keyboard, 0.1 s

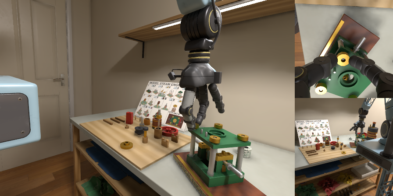R 157 129 435, 7 100 6, 72 -9 68, 19, tips 0 -23 176, 30 126 155, 0 19 177, -30 126 156. Camera 1096, 1 15 99, 100 -5 0

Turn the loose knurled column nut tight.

> a1 e7 x15
